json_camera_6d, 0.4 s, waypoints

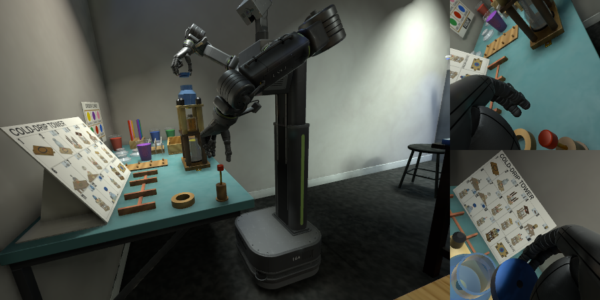R -192 -354 938, 7 97 24, -79 20 -58, 48, tips 13 8 104, 20 68 105, 5 68 105, -8 35 47, -18 35 43. L -16 16 589, 8 97 24, 66 13 -74, 64, tips 12 -1 105, 20 -77 106, 5 -77 106, -8 -33 55, -18 -33 50. Base. Camera 1032, -7 -97 -24
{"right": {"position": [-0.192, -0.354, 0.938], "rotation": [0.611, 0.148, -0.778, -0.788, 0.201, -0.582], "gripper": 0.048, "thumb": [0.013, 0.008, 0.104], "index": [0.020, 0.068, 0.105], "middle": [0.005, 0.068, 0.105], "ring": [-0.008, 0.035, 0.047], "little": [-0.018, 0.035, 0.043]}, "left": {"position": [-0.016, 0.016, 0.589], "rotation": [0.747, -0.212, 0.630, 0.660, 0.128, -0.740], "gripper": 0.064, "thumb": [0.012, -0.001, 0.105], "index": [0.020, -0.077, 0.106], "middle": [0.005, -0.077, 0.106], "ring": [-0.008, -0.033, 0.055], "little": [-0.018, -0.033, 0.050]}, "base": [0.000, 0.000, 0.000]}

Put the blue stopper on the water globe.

{"right": {"position": [-0.176, -0.322, 0.910], "rotation": [0.652, 0.127, -0.748, -0.755, 0.205, -0.623], "gripper": 0.033, "thumb": [0.013, 0.023, 0.103], "index": [0.019, 0.060, 0.104], "middle": [0.005, 0.060, 0.103], "ring": [-0.008, 0.035, 0.047], "little": [-0.018, 0.034, 0.044]}, "left": {"position": [-0.017, 0.016, 0.590], "rotation": [0.747, -0.212, 0.630, 0.660, 0.128, -0.740], "gripper": 0.064, "thumb": [0.012, -0.002, 0.105], "index": [0.020, -0.077, 0.106], "middle": [0.005, -0.078, 0.106], "ring": [-0.008, -0.033, 0.056], "little": [-0.018, -0.033, 0.050]}, "base": [0.000, 0.000, 0.000]}
